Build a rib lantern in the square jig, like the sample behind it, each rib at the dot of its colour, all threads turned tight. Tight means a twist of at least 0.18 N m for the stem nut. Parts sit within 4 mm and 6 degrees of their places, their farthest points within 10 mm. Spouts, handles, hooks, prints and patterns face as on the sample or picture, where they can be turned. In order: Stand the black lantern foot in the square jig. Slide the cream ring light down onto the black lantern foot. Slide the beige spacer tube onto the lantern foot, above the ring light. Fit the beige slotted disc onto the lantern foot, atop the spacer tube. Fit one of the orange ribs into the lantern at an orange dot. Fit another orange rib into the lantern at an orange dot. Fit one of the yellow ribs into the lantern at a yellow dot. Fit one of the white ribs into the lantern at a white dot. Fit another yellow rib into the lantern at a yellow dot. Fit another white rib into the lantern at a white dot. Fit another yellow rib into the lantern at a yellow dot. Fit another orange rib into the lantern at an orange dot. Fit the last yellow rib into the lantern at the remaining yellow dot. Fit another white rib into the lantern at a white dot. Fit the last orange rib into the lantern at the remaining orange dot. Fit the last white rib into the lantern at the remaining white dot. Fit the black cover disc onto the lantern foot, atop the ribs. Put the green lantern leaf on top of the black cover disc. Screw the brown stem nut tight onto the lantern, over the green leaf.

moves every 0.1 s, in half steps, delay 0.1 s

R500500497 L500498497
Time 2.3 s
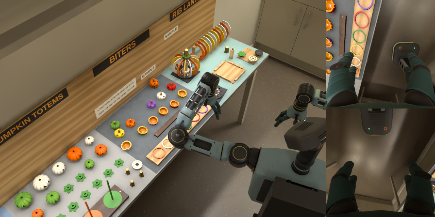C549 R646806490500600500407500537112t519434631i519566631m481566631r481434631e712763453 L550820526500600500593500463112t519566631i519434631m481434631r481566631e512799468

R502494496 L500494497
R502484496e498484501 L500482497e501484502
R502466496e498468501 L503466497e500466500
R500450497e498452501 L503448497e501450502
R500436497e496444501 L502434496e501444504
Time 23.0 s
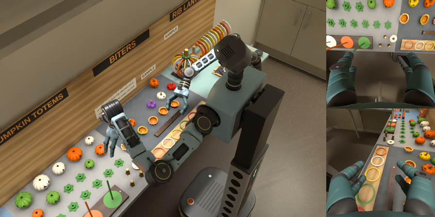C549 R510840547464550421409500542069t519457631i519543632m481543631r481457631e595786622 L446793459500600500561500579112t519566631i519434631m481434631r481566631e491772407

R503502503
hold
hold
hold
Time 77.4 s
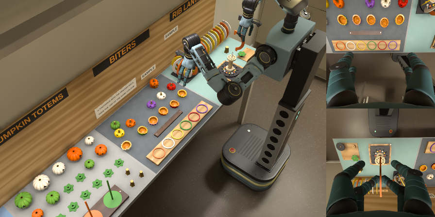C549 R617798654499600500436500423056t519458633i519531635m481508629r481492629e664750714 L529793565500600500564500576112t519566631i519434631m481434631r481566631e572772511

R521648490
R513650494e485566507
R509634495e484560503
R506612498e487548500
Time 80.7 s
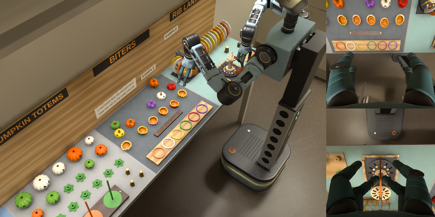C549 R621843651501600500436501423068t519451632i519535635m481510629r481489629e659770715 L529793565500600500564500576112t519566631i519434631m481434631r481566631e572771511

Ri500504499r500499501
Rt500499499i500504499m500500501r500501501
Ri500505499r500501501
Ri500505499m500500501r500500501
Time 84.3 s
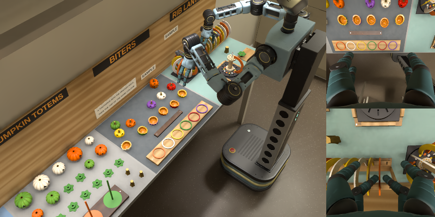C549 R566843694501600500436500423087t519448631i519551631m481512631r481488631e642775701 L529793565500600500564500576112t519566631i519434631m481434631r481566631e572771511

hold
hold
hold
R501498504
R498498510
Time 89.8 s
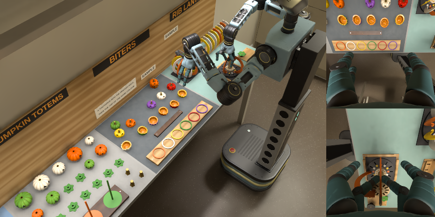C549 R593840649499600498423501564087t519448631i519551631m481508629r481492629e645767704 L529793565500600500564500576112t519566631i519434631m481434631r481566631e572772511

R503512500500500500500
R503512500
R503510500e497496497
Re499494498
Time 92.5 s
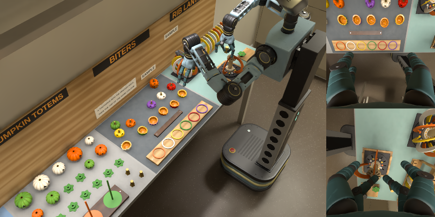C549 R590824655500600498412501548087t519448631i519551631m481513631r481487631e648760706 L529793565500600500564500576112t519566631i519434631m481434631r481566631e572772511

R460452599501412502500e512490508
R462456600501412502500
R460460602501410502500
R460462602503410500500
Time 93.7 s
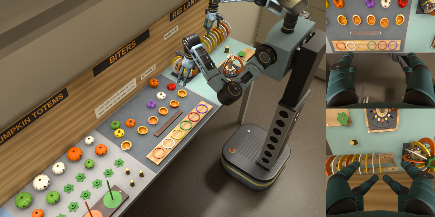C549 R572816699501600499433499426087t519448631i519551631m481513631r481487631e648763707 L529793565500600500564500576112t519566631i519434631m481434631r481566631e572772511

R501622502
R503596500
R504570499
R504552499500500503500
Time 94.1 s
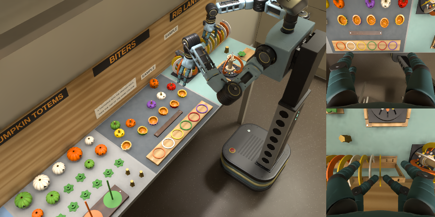C549 R571837701501600500436501423087t519448631i519551631m481513631r481487631e647773706 L529793565500600500564500576112t519566631i519434631m481434631r481566631e572772511

R504532499
hold
hold
hold
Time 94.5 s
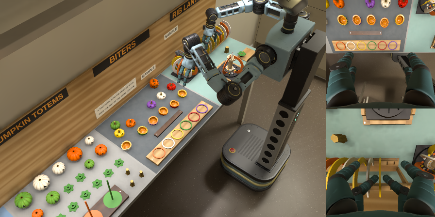C549 R571844701500600500437500423087t519448631i519551631m481513631r481487631e647776706 L529793565500600500564500576112t519566631i519434631m481434631r481566631e572772511

hold
R500500503
R500500506
hold
hold
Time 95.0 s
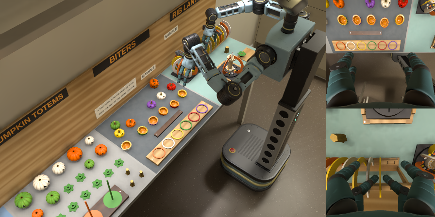C549 R571845701500600500436500423087t519448631i519551631m481513631r481487631e647776706 L529793565500600500564500576112t519566631i519434631m481434631r481566631e572772511

R503498500
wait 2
Rm500494498r500507498
hold
Rm500494498r500506498
Rm500494497r500506497
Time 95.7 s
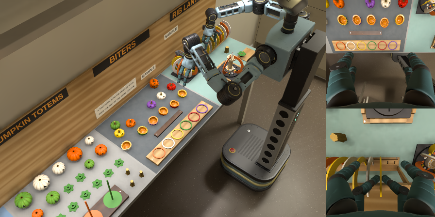C549 R571845701500600500436500423087t519448631i519551631m481509630r481491630e646776706 L529793565500600500564500576112t519566631i519434631m481434631r481566631e572772511

Rm500494497r500506497
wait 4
R503484500
R503468500
R504442499
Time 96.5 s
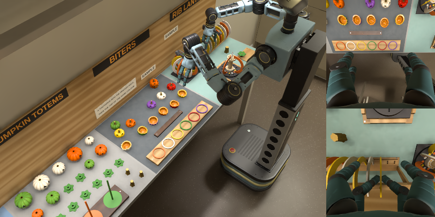C549 R571844701500600500436500423087t519448631i519551631m481508629r481492629e646776706 L529793565500600500564500576112t519566631i519434631m481434631r481566631e572772511

R505420496500502500500
R509392489500506500500e504448505
R513370481500510500500e508434504
R521358466500518500500e514428504
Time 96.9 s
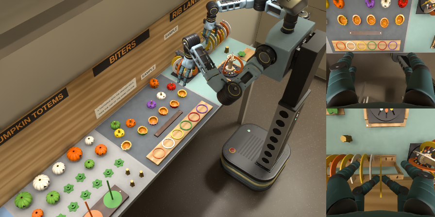C549 R571830700500600500435500424087t519448631i519551631m481508629r481492629e648771707 L529793565500600500564500576112t519566631i519434631m481434631r481566631e572772511

R530358451500524500500e515434503
R540370435499534498500e513438500
R549386422499542498500
R556406408499550498500
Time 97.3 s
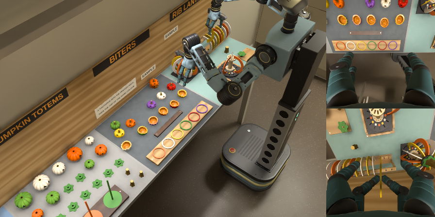C549 R575807692499600500425499434087t519448631i519551631m481508629r481492629e651759708 L529793565500600500564500576112t519566631i519434631m481434631r481566631e572772511

R560424397499554498500
R563442392499558498500e510460494
R567456386497560497500e508462491
R568468385496562498500e504466489
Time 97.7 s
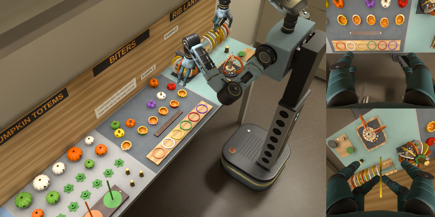C549 R585794675499600501408500461087t519448631i519551631m481508629r481492629e654752708 L529793565500600500564500576112t519566631i519434631m481434631r481566631e572772511

R568476382496562498500e500466484
R567490386497560500500
R563508395497556500500
R553546414497546500500
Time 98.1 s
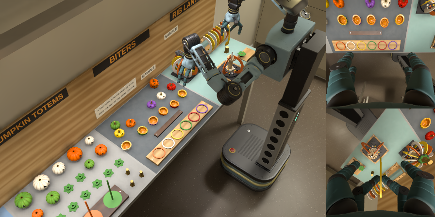C549 R595791656499600500400499494087t519448631i519551631m481508629r481492629e654745706 L529793565500600500564500576112t519566631i519434631m481434631r481566631e572772511

R540582435497536500500
R526620460497522500500e479534500
R516642476497514500500e477546504
R511652488e476554502
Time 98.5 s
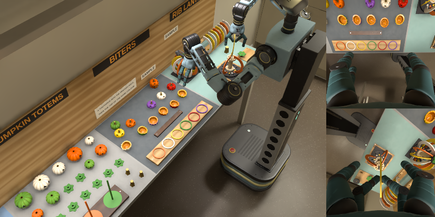C549 R601805646499600500401499514087t519448631i519551631m481508629r481492629e652746704 L529793565500600500564500576112t519566631i519434631m481434631r481566631e572772511

R508650494
R506634498
R506612498
R504582499
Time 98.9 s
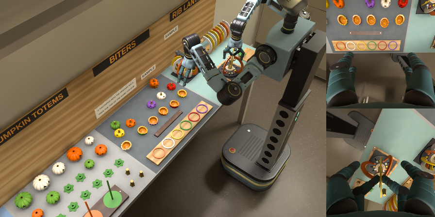C549 R602829645500600499401500516087t519448631i519551631m481508629r481492629e648756705 L529793565500600500564500576112t519566631i519434631m481434631r481566631e572772511

R506558500
R503532500
hold
hold
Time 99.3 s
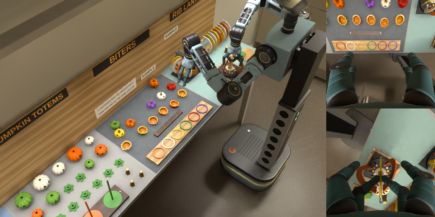C549 R602839644499600499401500516087t519448631i519551631m481508629r481492629e646762705 L529793565500600500564500576112t519566631i519434631m481434631r481566631e572772511

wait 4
R503500500
R504506502500500497500
R503510503
R501512502
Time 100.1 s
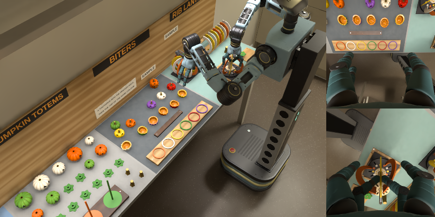C549 R602839644500600499401500516087t519448631i519551631m481508629r481492629e646762705 L529793565500600500564500576112t519566631i519434631m481434631r481566631e572772511

R503510500
R503510500
R503510500
R503510500
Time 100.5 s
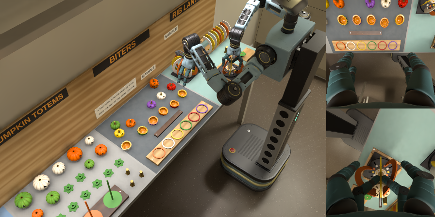C549 R602841645501600499401501516087t519448631i519551631m481508629r481492629e645763704 L529793565500600500564500576112t519566631i519434631m481434631r481566631e572772511

R503508500
hold
R503502500
hold
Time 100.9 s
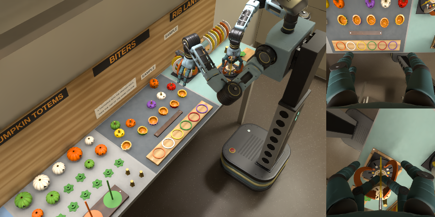C549 R602843645501600499401501516087t519448631i519551631m481508629r481492629e645764704 L529793565500600500564500576112t519566631i519434631m481434631r481566631e572772511

hold
hold
Rm500503500r500497500
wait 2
Rm500503500r500497500
Rm500502501r500498501
Rm500501501
Rm500500501
Rr500500501
Rm500500501
hold
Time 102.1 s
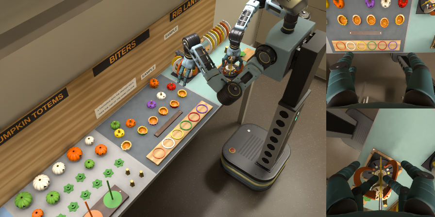C549 R602843645501600499401501516087t519448631i519551631m481513631r481488631e645764704 L529793565500600500564500576112t519566631i519434631m481434631r481566631e572772511

hold
R503478500
R503452503
R499418511500496500500e516458507
R494398524500488500500e525450511
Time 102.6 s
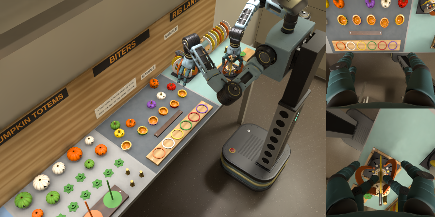C549 R602839645500600499401501516087t519448631i519551631m481513631r481488631e646763704 L529793565500600500564500576112t519566631i519434631m481434631r481566631e572772511

R481396552500474500500
R469408581500460500500
R458426606500450500500
R453440618502444499500
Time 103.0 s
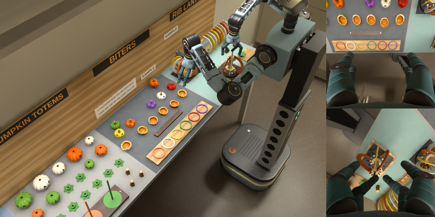C549 R598822654500600499400500500087t519448631i519551631m481513631r481488631e651756708 L529793565500600500564500576112t519566631i519434631m481434631r481566631e572772511

R450450623502442499500
R450456623503440500500e516498510
R451460625501440502500e511498507
R449462626503440503500e504498502
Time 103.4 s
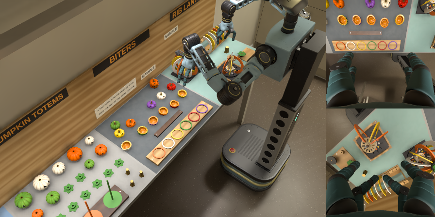C549 R589814674501600499405501467087t519448631i519551631m481513631r481488631e656756711 L529793565500600500564500576112t519566631i519434631m481434631r481566631e572772511

R451466628501440502500e495502497
R451474625501440502500
R456496613501446502500
R464526593503454503500
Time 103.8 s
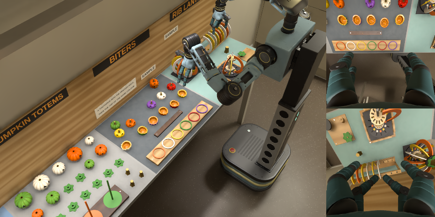C549 R581808695501600498422500437087t519448631i519551631m481513631r481488631e656756711 L529793565500600500564500576112t519566631i519434631m481434631r481566631e572772511

R476572567504468502500
R486612543504480502500
R494636524503488500500e489558499
R499636511
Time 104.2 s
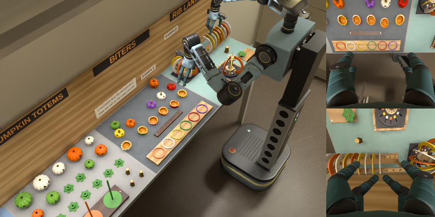C549 R576820706501600499435500424087t519448631i519551631m481513631r481488631e653762710 L529793565500600500564500576112t519566631i519434631m481434631r481566631e572772511

R501616504
R503592500
R503568500
R504552499
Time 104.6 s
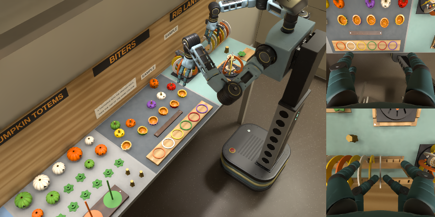C549 R576839707501600500436500423087t519448631i519551631m481513631r481488631e651771710 L529793565500600500564500576112t519566631i519434631m481434631r481566631e572771511

R503532500
R503516500
hold
hold
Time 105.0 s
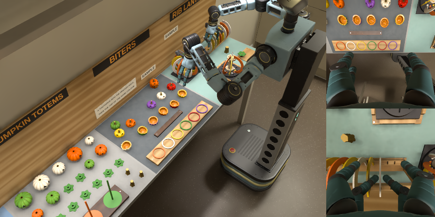C549 R576844707501600500436500423087t519448631i519551631m481513631r481488631e651774709 L529793565500600500564500576112t519566631i519434631m481434631r481566631e572771511

hold
Rm500495499r500506498
Rm500493498
Rr500506498
Rm500494497r500506497
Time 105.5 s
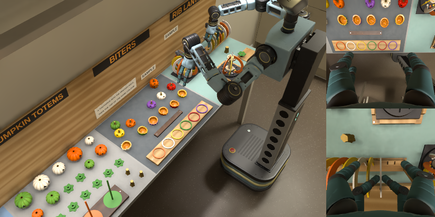C549 R576844707501600500436500423087t519448631i519551631m481509630r481491630e651774710 L529793565500600500564500576112t519566631i519434631m481434631r481566631e572771511

Rm500494497r500506497
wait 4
R503484500
R504466499
R506442495
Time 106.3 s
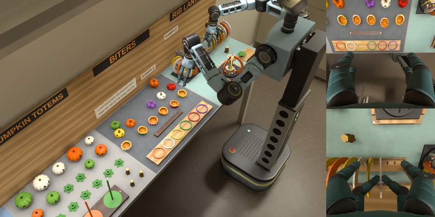C549 R576843707501600500436500423087t519448631i519551631m481508630r481492629e651774710 L529793565500600500564500576112t519566631i519434631m481434631r481566631e572771511

R510424487500504500500e509460505
R521402469500508500500e519446510
R533386449500514500500e526440512
R548384426500518500500e532438513
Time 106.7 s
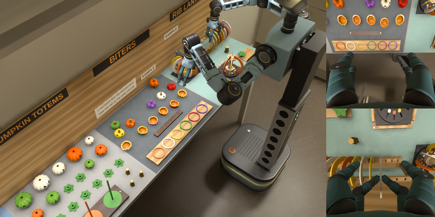C549 R577830704500600500434500425087t519448631i519551631m481508630r481492629e653768711 L529793565500600500564500576112t519566631i519434631m481434631r481566631e572772511

R556390408499522498500
R564404396499524498500
R569414390499526498500
R572424384497528497500
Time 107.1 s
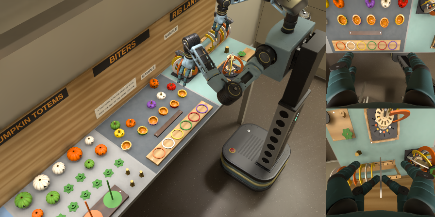C549 R586813689500600501426500433087t519448631i519551631m481508630r481492629e659758713 L529793565500600500564500576112t519566631i519434631m481434631r481566631e572772511

R574430383497530497500e513456494
R574436380496530498500e505454488
R576440379497530497500e501450483
R576450379497530497500
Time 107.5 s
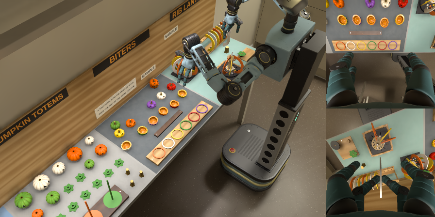C549 R598801670500600500415500447087t519448631i519551631m481508630r481492629e661751713 L529793565500600500564500576112t519566631i519434631m481434631r481566631e572772511

R574466383497528497500
R563504400497524500500
R549544422497518500500
R533592449497512500500e474520493
